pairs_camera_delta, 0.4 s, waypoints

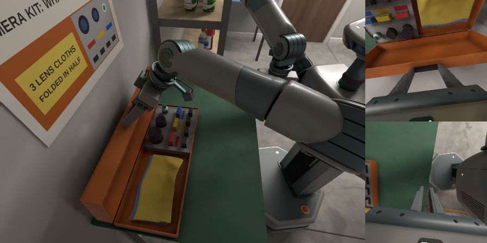R 327 -58 770, 2 65 76, 99 12 -12, 19. L -161 -30 600, -58 44 68, -17 75 -63, 80. Base. Camera 1503, -2 -65 -76

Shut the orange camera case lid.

R: position x=+0 y=+0 z=+0 rotation rx=+0.0 ry=+0.0 rz=+0.0 | L: position x=+33 y=+6 z=+0 rotation rx=+0.4 ry=-1.5 rz=+1.2 grip=-6 | base forward=+0 left=+0 turn_left=+0.0
